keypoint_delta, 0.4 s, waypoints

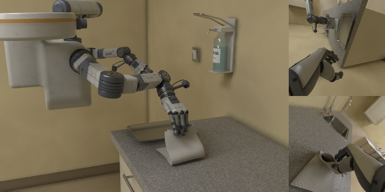R 131 430 1090, 6 99 -16, 40 -17 -90, 6, tips 18 34 126, 21 54 125, 4 54 125, -12 50 119, -28 88 110. L 21 362 1644, 66 74 12, -18 0 98, 41, tips 15 -19 124, 21 -75 125, 4 -75 126, -12 -75 122, -27 -77 109. Camera 532, 0 26 97, 100 1 0

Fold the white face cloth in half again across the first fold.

R499502503502498494498500505t501509498i500496499m499500499r500499500l500501500 L500500500501500496499500504t500501500i500499500m500500500l500500500
